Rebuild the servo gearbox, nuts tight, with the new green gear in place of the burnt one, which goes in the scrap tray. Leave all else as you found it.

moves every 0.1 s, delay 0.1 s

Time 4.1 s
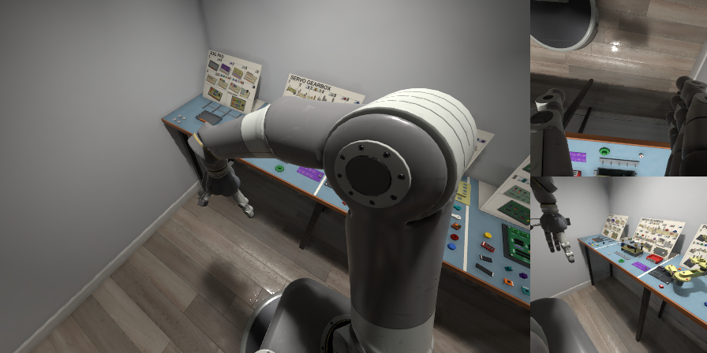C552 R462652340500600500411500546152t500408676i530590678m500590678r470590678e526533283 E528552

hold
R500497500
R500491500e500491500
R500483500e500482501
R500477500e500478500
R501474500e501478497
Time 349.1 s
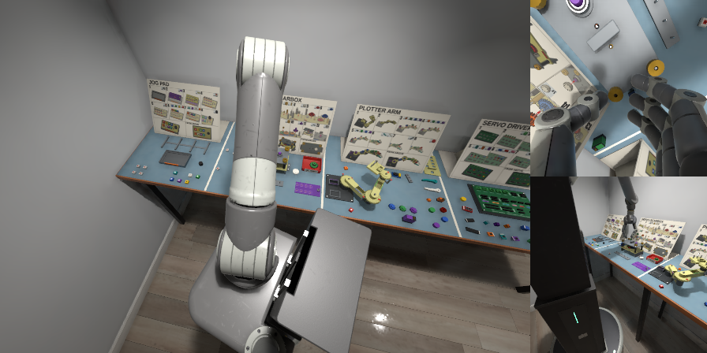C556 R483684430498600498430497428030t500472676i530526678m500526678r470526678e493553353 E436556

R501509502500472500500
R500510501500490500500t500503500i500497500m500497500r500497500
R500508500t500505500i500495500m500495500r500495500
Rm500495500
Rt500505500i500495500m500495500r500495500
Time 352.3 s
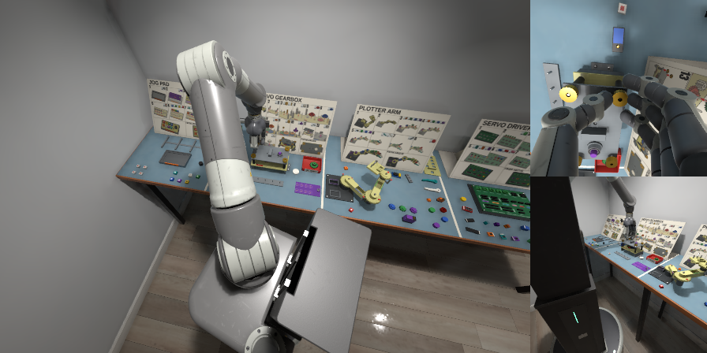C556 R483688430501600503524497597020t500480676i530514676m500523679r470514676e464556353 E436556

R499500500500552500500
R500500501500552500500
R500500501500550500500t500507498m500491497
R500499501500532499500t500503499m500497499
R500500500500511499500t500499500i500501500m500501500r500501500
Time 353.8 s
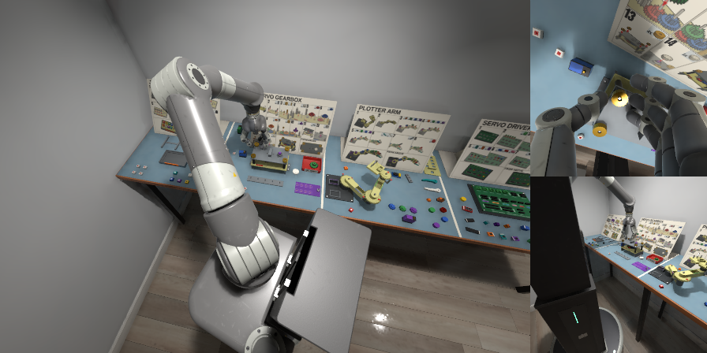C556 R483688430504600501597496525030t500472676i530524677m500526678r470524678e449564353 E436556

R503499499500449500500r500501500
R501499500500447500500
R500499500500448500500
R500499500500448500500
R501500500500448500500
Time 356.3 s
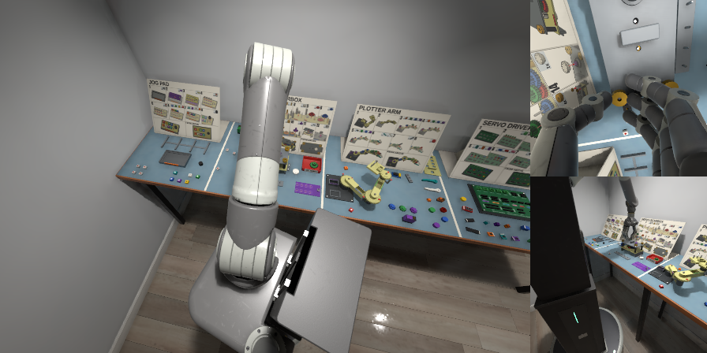C556 R484688431499600497457497410020t500479676i530517677m500522679r470518677e497557356 E436556

R501499499500551500500
R500500498500552500500
R500500498500552500500m500490497
R500499498500553500500
R500499498500553500500
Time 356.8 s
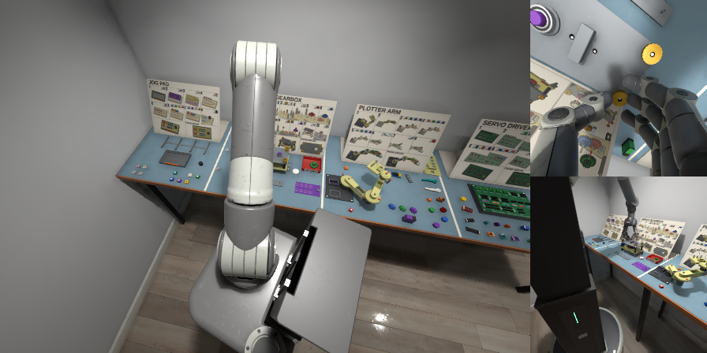C556 R484688430497600499403497478019t500480675i530514676m500522679r470515676e489555355 E436556

R499500499500552500500
R499499499500552500500
R499499499500552500500
R499500499500552500500
R499500499500552500500
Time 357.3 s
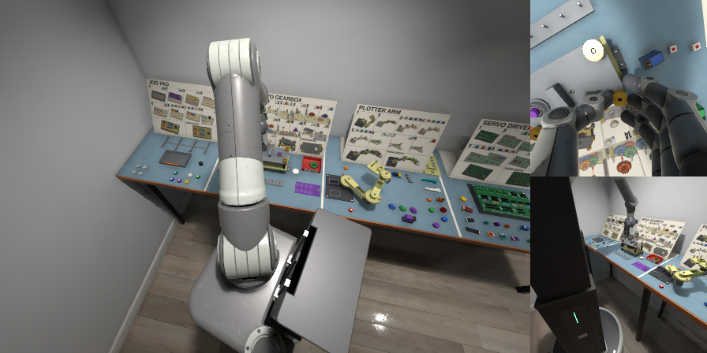C556 R484688430497600503430496571019t500480675i530514676m500522679r470515676e478554354 E436556

R498499499500553500500
R499499500500553499500
R499500500500552499500
R499500500500552500500
R499499500500552500500e471511500
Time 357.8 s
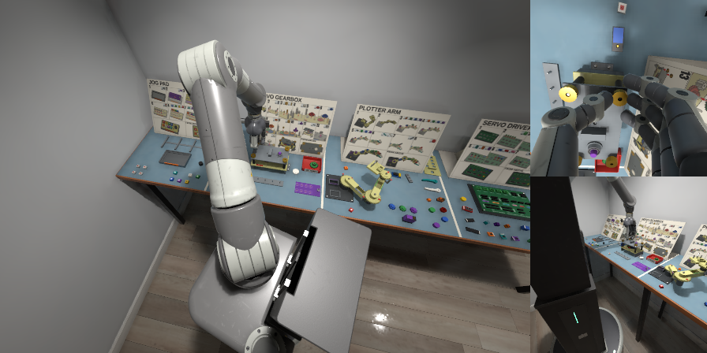C556 R483688430501600504523496597019t500480675i530514676m500522679r470515676e464556353 E436556

R499499501500552500500
R499500501500552500500
R500500501500550500500t500506498m500491497
R500499500500532500500t500502499m500497499
R500499500500511499500t500499500i500501500m500501500r500501500
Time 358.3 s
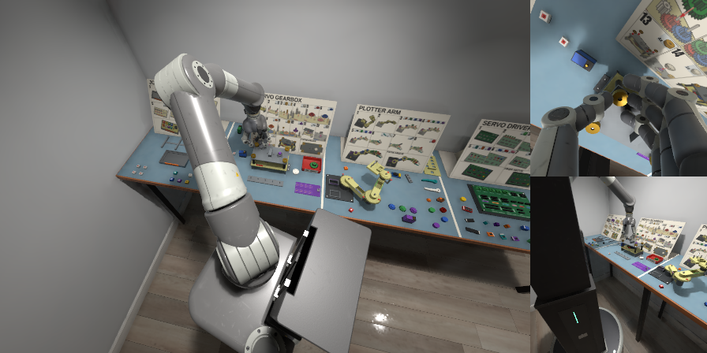C556 R483688430503600501594497533019t500480676i530514676m500522679r470515676e450564354 E436556

Rt500498500i500502500m500502500r500502500
Rt500497500i500504500m500503500r500504500
Rt500496500i500505500m500504500r500505500
Rt500495500i500507501m500502500r500506501
Ri500506501m500500499r500506501
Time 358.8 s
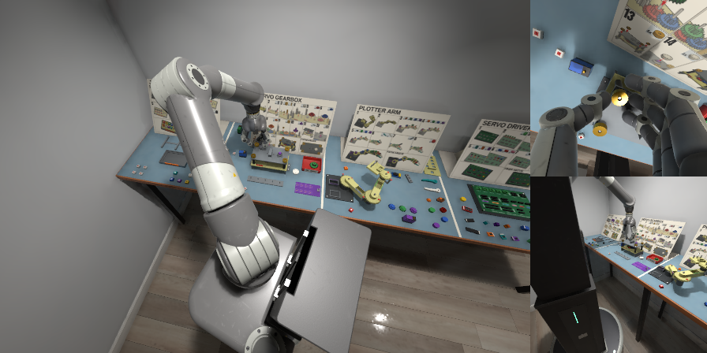C556 R483688430504600501597496523026t500477676i530518676m500526679r470518676e448565353 E436556

Ri500505501r500505501
Ri500503501r500503501
R500500500500498500500i500502501r500502501
R501500500500480500500
R501500500500459500500
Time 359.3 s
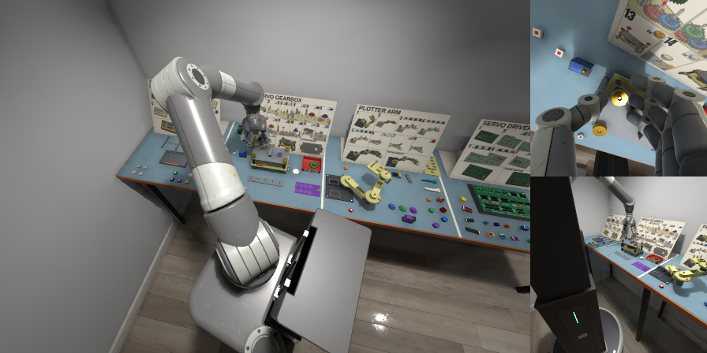C556 R483688430504600501597496525030t500473676i530524678m500526678r470524678e449565353 E436556

R502500499500449500500
R501499499500448501500
R500499500500448501500
R501500500500448500500
R501500499500448500500
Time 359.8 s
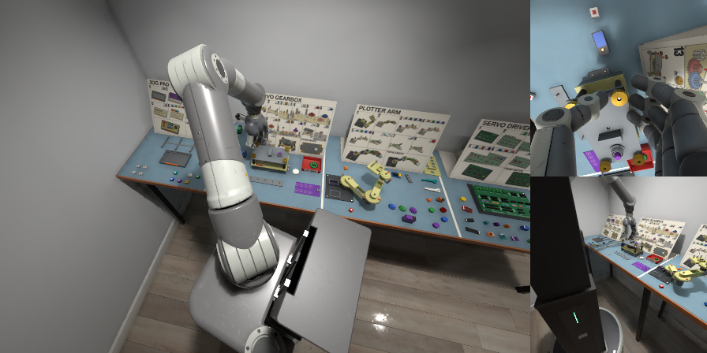C556 R483688430501600503540496592030t500473676i530525678m500526678r470525678e462557353 E436556

R500499500500448500500
R500499500500448500500
R501500500500448500500
R501500500500448500500
R500500500500448500500
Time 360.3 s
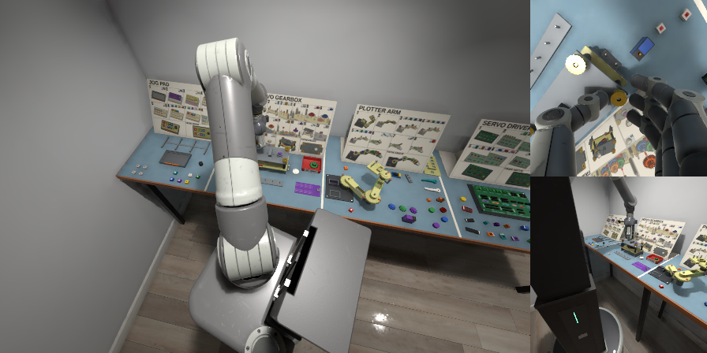C556 R484688430498600503443496582030t500473676i530525678m500526678r470525678e476554354 E436556

R500500500500448500500
R500500501500448500500
R500500501499448500500
R500500500499448500500
R500500500500447500500
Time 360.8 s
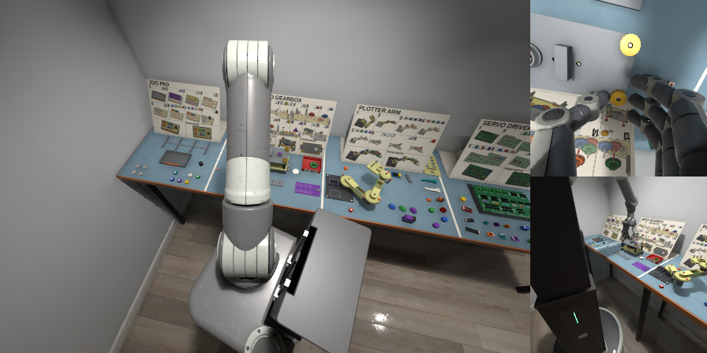C556 R484688430497600500400497495030t500473676i530525678m500526678r470525678e488555355 E436556

R500500500500448500500t500503500i500497500m500497500r500497500
R500500501500448500500t500505500i500495500m500495500r500496500
R500500501500451500500r500495500
R500500501500469500500t500505500i500495500m500495500r500495500
R500499501500489500500t500501500i500496500m500500499r500495500
